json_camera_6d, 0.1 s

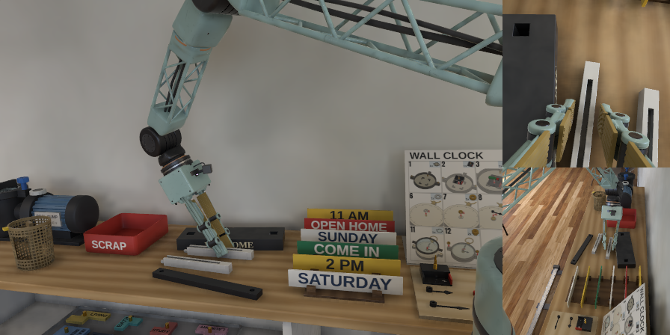R -80 213 1131, 50 87 2, -31 20 -93, 34. Camera 463, -5 -98 -20
{"arm": {"position": [-0.080, 0.213, 1.131], "rotation": [0.812, -0.455, -0.366, -0.307, 0.201, -0.930], "gripper": 0.034}}

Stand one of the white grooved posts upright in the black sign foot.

{"arm": {"position": [-0.081, 0.213, 1.131], "rotation": [0.814, -0.448, -0.371, -0.307, 0.211, -0.928], "gripper": 0.000}}
